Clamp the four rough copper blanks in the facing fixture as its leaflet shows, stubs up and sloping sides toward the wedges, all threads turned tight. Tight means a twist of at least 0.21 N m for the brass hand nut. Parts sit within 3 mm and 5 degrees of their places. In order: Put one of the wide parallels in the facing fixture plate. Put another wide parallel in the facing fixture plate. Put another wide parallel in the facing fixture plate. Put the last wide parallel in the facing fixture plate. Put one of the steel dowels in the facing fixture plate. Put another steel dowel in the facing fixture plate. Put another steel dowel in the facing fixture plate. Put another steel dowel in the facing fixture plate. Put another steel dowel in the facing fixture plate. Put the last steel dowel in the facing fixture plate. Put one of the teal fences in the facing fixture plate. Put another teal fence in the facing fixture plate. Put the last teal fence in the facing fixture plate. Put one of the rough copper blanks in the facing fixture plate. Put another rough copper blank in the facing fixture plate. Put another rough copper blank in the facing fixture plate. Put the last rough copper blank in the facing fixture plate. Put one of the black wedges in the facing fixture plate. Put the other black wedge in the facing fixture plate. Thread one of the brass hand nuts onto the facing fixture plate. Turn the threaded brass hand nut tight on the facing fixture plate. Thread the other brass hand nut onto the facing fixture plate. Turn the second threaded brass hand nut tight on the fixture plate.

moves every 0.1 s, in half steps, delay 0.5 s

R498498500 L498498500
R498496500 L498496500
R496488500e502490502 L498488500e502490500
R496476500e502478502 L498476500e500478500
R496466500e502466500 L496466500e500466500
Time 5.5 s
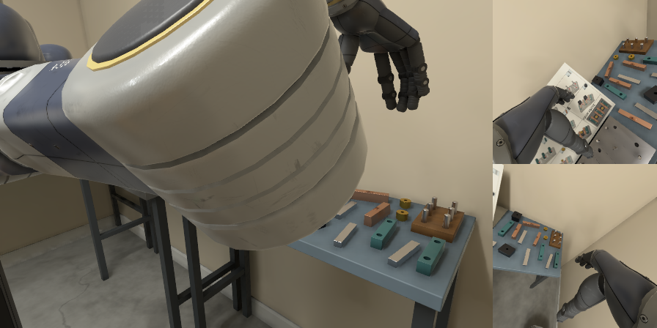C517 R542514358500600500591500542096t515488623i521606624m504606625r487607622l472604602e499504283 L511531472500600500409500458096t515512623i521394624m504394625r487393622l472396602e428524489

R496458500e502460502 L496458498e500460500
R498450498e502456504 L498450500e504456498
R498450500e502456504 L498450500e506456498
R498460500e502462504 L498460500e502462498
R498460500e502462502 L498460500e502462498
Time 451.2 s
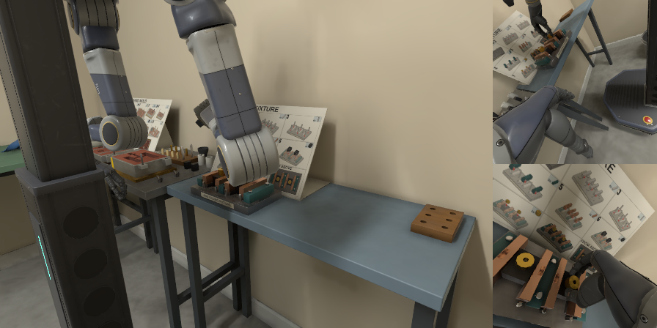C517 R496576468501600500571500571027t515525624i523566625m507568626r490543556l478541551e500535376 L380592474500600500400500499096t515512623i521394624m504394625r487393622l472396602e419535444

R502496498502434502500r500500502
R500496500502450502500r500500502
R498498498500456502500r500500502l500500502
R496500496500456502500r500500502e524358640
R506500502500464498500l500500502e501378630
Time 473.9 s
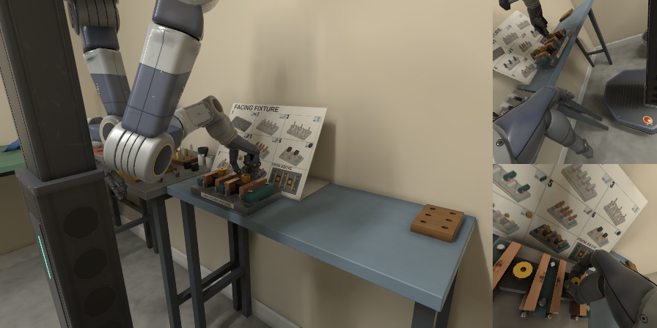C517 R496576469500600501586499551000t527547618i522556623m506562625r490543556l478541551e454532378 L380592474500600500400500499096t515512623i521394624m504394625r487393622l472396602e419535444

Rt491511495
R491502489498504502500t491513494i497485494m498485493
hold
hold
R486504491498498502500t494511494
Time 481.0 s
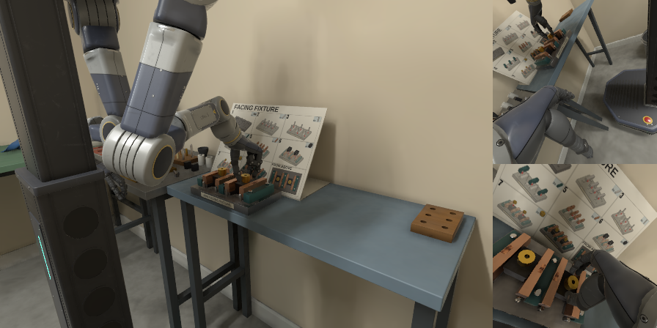C517 R497576467500600501573499569041t513519624i525573625m507576626r490542559l479539553e455532374 L380592474500600500400500499096t515512623i521394624m504394625r487393622l472396602e419535444

Rr500500502l501500502
hold
R500498498l501500502
R500482498l500500501
R498462498
R496440500
R490426501498498500500
R476418505
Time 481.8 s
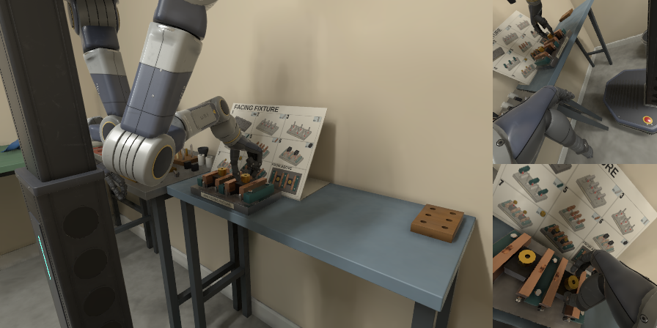C517 R496576467500600500573499569041t515519624i524575625m506575626r490541566l479539559e455532374 L380592474500600500400500499096t515512623i521394624m504394625r487393622l472396602e419535444

R462420508500496502500
R445444509e532510530
R433468510e463492524
R421482516500498500500e429482516
R411492519500496500500e435480510
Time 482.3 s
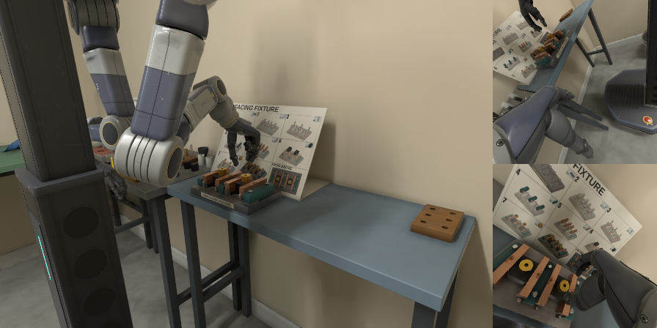C517 R494561468501600500572500569041t515519624i524575625m506574626r490541566l479539560e458534375 L380592474500600500400500499096t515512623i521394624m504394625r487393622l472396602e419535444

R423506516e460486504
R451520509500498500500
R478522505
R494518500
R500512498
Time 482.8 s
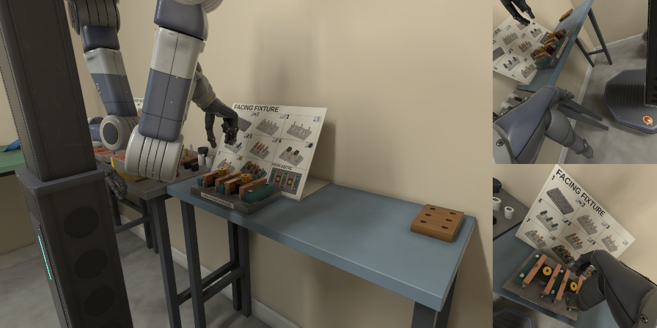C517 R477550472500600500570500571041t515519624i524575625m506574626r490541566l479539560e458534382 L380592474500600500400500499096t515512623i521394624m504394625r487393622l472396602e419535444

R500506498
hold
hold
hold
hold
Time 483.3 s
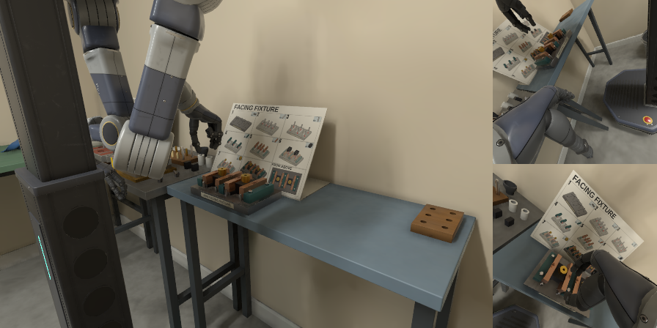C517 R467554474500600500570500572041t515519624i524575625m506574626r490541566l479539560e453532382 L380592474500600500400500499096t515512623i521394624m504394625r487393622l472396602e419535444

hold
hold
hold
hold
hold
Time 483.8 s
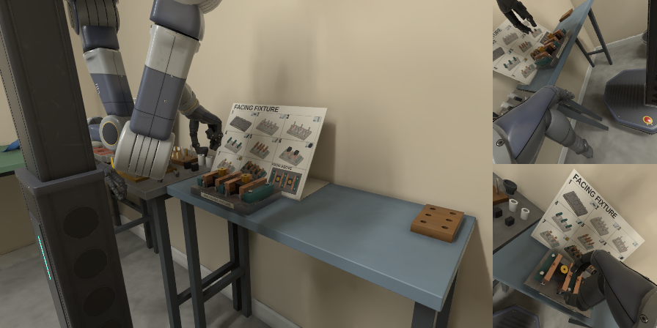C517 R467555474500600500570500572041t515519624i524575625m506574626r490541566l479539560e454533382 L380592474500600500400500499096t515512623i521394624m504394625r487393622l472396602e419535444

hold
hold
hold
